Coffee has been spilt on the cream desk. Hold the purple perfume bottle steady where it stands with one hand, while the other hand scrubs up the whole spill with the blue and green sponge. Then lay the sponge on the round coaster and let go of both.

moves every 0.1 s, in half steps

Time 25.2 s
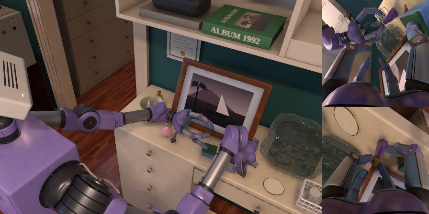C540 R598745452539587531438500579018t500479679i557500679m500517679r443500678 L558729482586501450498600499125t500616678i529500679m500471679r471500679

L504492506502500501500
L508486512504498502500
L512492521505494503500
L514504522508490502500
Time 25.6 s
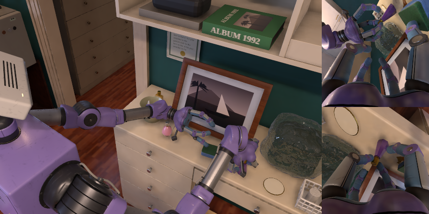C540 R598745452539587531438500579018t500479679i557500679m500517679r443500678 L560728485588503452497600502125t500616678i529500679m500471679r471500679

L510512516508492502500
L505516504
L503514499502496501500
L503516497
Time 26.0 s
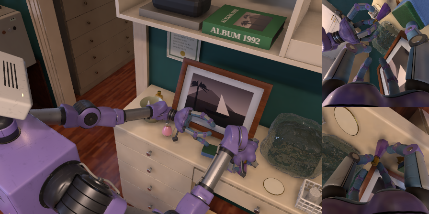C540 R598745452539587531438500579018t500479679i557500679m500517679r443500678 L561730487589505456497600505124t500614678i529500679m500471679r471500679

L506512492502496501500
L510506489501496498500
L510504489500496496500
L506504492498496495500
